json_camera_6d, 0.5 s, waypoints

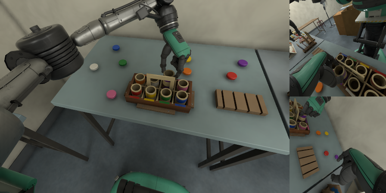R 421 -92 335, 20 49 85, -39 -75 53, 30, tips 15 16 124, 15 78 126, 7 44 74, -10 40 66, -21 39 59. L 89 -83 463, -14 72 68, -72 -55 43, 21, tips 14 -22 124, 15 -71 125, 7 -45 62, -10 -43 56, -22 -42 51. Base. Camera 428, -5 -58 -81
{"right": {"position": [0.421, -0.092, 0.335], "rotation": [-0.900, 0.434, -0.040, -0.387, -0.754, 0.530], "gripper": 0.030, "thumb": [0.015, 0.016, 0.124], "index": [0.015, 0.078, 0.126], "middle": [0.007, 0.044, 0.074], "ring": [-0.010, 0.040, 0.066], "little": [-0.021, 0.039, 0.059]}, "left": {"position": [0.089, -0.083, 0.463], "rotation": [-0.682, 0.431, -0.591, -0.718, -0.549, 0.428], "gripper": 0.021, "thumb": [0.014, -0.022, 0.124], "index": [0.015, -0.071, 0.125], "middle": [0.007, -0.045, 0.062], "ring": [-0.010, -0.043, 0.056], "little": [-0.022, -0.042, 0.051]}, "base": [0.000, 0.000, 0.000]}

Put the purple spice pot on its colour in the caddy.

{"right": {"position": [0.428, -0.091, 0.333], "rotation": [-0.910, 0.414, -0.039, -0.365, -0.751, 0.551], "gripper": 0.030, "thumb": [0.015, 0.015, 0.124], "index": [0.015, 0.078, 0.126], "middle": [0.007, 0.044, 0.074], "ring": [-0.010, 0.040, 0.066], "little": [-0.021, 0.039, 0.059]}, "left": {"position": [0.088, -0.083, 0.462], "rotation": [-0.682, 0.432, -0.591, -0.718, -0.548, 0.428], "gripper": 0.006, "thumb": [0.016, -0.036, 0.121], "index": [0.017, -0.057, 0.122], "middle": [0.007, -0.045, 0.062], "ring": [-0.011, -0.044, 0.055], "little": [-0.022, -0.042, 0.051]}, "base": [0.000, 0.000, 0.000]}
